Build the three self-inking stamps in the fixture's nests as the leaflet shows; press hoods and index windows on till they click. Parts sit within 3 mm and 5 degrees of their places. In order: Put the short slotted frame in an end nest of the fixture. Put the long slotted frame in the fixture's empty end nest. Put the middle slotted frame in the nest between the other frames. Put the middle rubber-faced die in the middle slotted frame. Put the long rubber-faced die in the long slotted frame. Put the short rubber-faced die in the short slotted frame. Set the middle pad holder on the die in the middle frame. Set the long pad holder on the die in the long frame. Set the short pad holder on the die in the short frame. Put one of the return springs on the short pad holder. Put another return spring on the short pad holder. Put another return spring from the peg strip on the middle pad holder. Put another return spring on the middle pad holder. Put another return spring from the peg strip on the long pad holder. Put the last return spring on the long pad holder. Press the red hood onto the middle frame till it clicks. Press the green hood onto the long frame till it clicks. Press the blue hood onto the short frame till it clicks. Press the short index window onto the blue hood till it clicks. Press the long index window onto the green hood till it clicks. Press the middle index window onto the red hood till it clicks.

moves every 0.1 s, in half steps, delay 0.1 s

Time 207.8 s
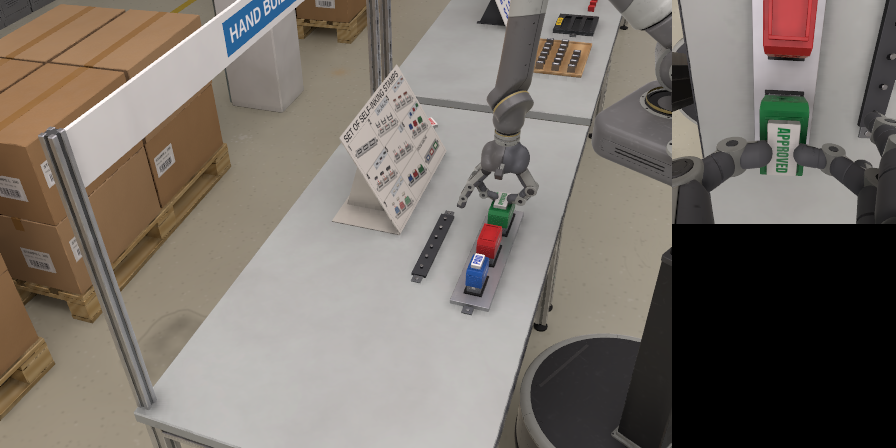C537 R582767619500600499408500539020t500476655i530594676m500519657r470595677e603602624

Rt500503499m500494498
R501506502t500499499m500500499
Rt500498499m500502499
Rt500496500m500503500
Rt500495501m500504501
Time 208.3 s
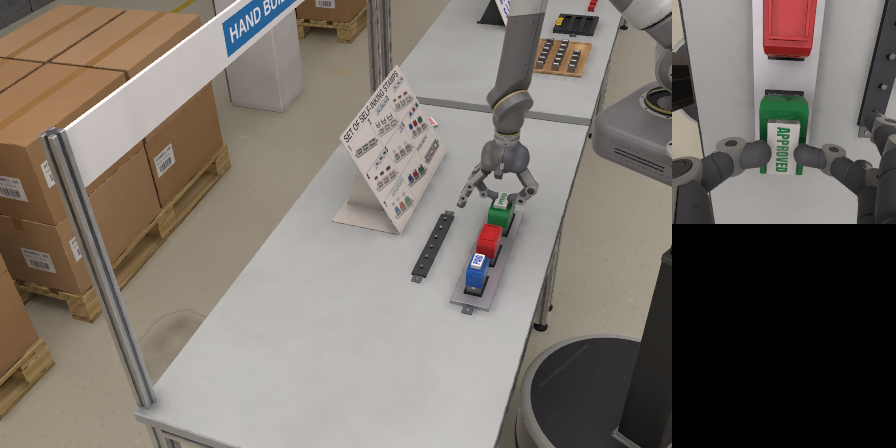C537 R582767619500600499408500539021t500475655i530594676m500520656r470595677e604602624

Rt500493503i500515492m500508503r500515492
Rt500493503i500520489m500509503r500520488
Rt500493504i500522487m500509504r500521487
Ri500517488m500503502r500516489
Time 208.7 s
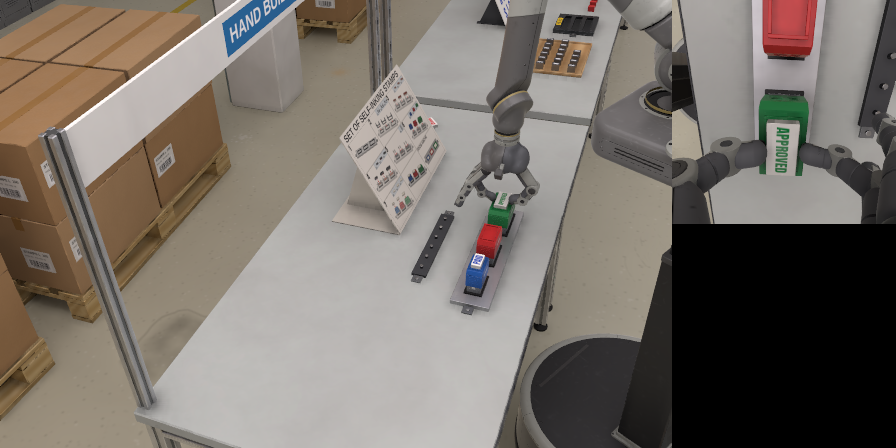C537 R582768619500600499408500539033t500471656i530605671m500527658r470606671e603602624

Rt500494504i500512491r500512491
Rm500498500r500507494
Ri500504497
Ri500501499r500502498
